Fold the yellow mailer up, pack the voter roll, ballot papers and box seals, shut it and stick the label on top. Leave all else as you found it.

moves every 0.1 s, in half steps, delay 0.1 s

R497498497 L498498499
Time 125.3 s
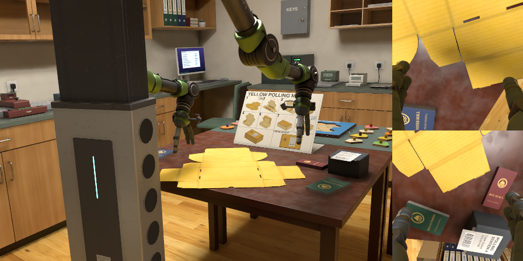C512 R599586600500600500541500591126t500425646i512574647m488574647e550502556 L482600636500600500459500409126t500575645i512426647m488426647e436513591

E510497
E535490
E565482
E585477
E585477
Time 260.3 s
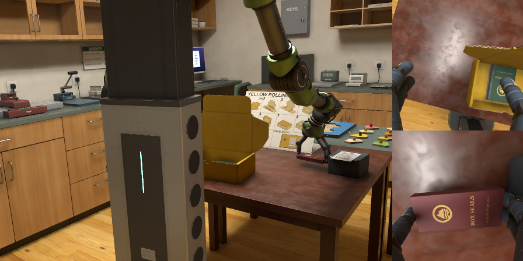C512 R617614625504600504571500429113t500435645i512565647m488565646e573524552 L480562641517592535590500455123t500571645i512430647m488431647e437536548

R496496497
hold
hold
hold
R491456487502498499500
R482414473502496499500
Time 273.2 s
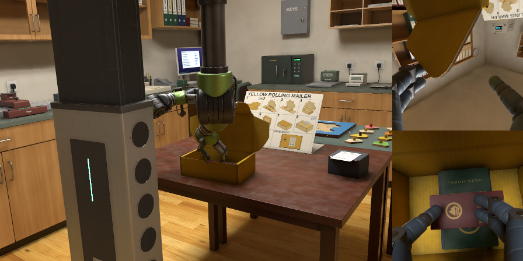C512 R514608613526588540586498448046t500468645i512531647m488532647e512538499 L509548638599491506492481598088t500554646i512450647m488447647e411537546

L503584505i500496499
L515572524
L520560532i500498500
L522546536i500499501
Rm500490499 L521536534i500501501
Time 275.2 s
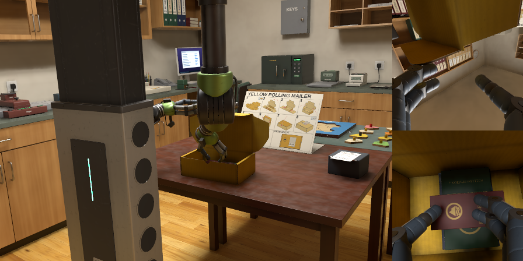C512 R514608614526588540586499448044t500468645i512531647m488528646e512538499 L495556643599492507492479597050t500534646i512465647m488467647e414537545

Rm500502502 L417574594481490519500t500495499i500502499m500504499
L435592600479488523500t500499500i500502500m500501500
Rm500503502 L477598602477488524500i500501500
L522600599475488525500
Rm500503502 L561602582475486525500
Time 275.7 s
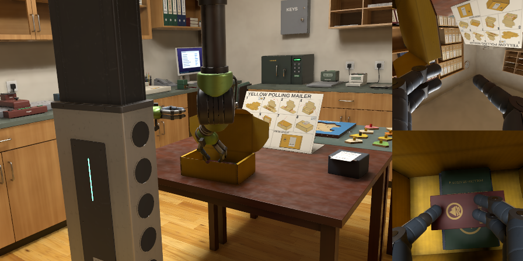C512 R514608614526588540585499448044t500468645i512531647m488528646e512538499 L480569661599504513488489599045t500531645i512469646m488470647e418538557

Rm500504502 L578600557478486525500
L564574516
Rm500504502 L539542480491494513500
L507518455
Rm500505502 L486504443499500503500
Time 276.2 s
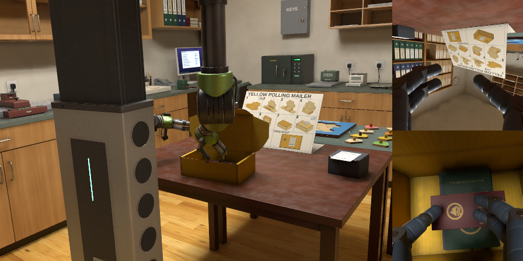C512 R514608614526588540585499448044t500468645i512531647m488529646e512538499 L491586671596519518481499598045t500531646i512469646m488469647e421537569

L477498437500508500500
Rm500506503 L479496433500518500500
L490492431500530500500
L501492426500538500500
Rm500506503 L514490425500544500500
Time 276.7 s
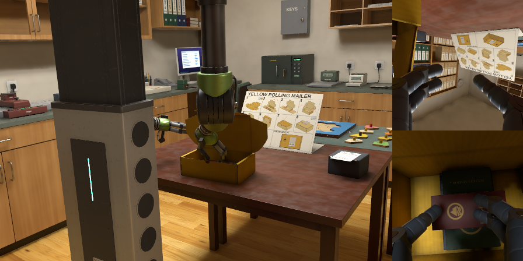C512 R514608614526588540585499448045t500468645i512531647m488529646e512538499 L488586659597521512488500599044t500531646i512471646m488470647e419538559

L524490426500546500500m500498500
L533488432498542501500i500497501
Rm500507503 L540486440498538501500
L547484447500528500500i500499500m500497500
Rm500508503 L551482454500520500500
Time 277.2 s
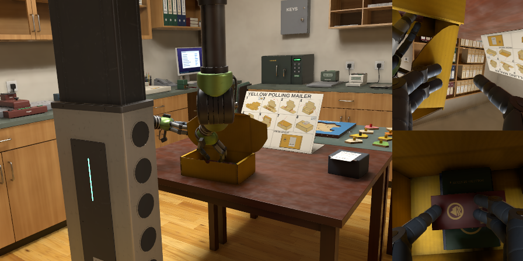C512 R514608614526588540585499448045t500468645i512531647m488529646e512538499 L493584645596521484517500599044t500531646i512469647m488472646e419538560

L559482463500512500500m500494501
L565482471m500492502
L566484485m500493502
L561486495m500495501
L543490501
